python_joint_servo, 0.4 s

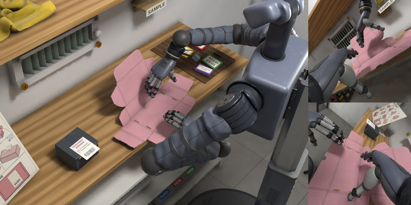R joints 48 36 -58 112 68 -70 -12, 452 -43 959, -1 0 -100, 28 96 -1, 96, tips 15 -22 118, 21 111 122, 4 111 123, -13 111 120, -28 104 103. L joints 43 27 -129 122 -61 -112 107, 329 59 891, 75 -11 -65, -64 9 -76, 96, tips 15 22 118, 21 -112 121, 4 -112 122, -12 -112 119, -28 -108 100. Torso joints 758. Base. Camera -165 1223 2268, 33 -63 -70, -87 -50 5
right.servo_j([0.839, 0.628, -1.004, 1.954, 1.191, -1.213, -0.209])
right.gripper.move(0.096)
right.move_thumb(0.015, -0.022, 0.118)
right.move_index(0.021, 0.111, 0.122)
right.move_middle(0.004, 0.111, 0.123)
right.move_ring(-0.013, 0.111, 0.120)
right.move_little(-0.028, 0.104, 0.103)
left.servo_j([0.754, 0.470, -2.254, 2.128, -1.065, -1.952, 1.863])
left.gripper.move(0.096)
left.move_thumb(0.015, 0.022, 0.118)
left.move_index(0.021, -0.112, 0.121)
left.move_middle(0.004, -0.112, 0.122)
left.move_ring(-0.012, -0.112, 0.119)
left.move_little(-0.028, -0.108, 0.100)
torso.move(0.758)
base.move(0.000, 0.000, 0.000)

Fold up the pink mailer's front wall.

right.servo_j([0.804, 0.638, -1.013, 1.960, 1.158, -1.178, -0.211])
right.gripper.move(0.090)
right.move_thumb(0.015, -0.011, 0.124)
right.move_index(0.021, 0.090, 0.126)
right.move_middle(0.004, 0.091, 0.126)
right.move_ring(-0.013, 0.091, 0.121)
right.move_little(-0.028, 0.095, 0.107)
left.servo_j([0.699, 0.497, -2.214, 2.075, -1.135, -1.896, 1.871])
left.gripper.move(0.093)
left.move_thumb(0.015, 0.012, 0.123)
left.move_index(0.021, -0.094, 0.125)
left.move_middle(0.004, -0.093, 0.125)
left.move_ring(-0.012, -0.093, 0.122)
left.move_little(-0.027, -0.097, 0.106)
